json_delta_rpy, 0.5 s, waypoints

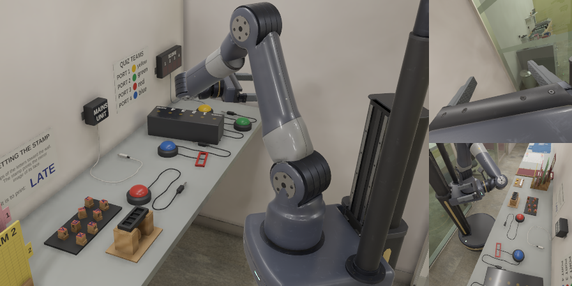R 46 -381 372, -100 -2 -7, -1 99 -14, 110. Base. Camera 466 809 853, -21 -85 -48, -98 22 3

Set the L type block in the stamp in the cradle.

{"arm": {"position": {"x": 29.1, "y": -15.2, "z": -27.5}, "rotation": {"roll": 3.5, "pitch": -6.4, "yaw": 1.1}, "grip": 0.50}}
